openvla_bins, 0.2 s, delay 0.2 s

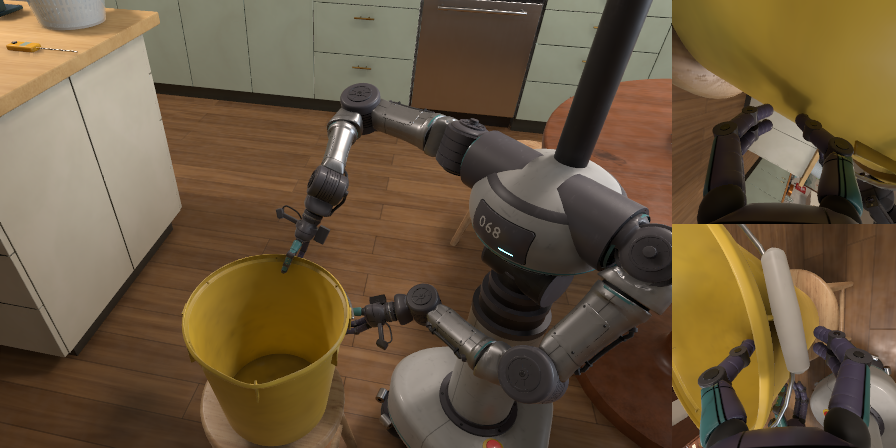R -91 80 930, -43 88 19, 16 -13 98, 48, tips 0 -30 96, 8 29 97, -8 29 97. L 4 192 931, -94 24 24, -34 -61 -71, 18, tips 0 15 97, 8 -14 96, -8 -14 97. Camera 1327, 2 -78 -62

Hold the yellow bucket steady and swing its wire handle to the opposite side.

130 128 127 131 128 128 160 128 126 128 128 131 128 128 130 128 133 126 126 128 128 128 67 128 130 128 128 127 128 128 126 128
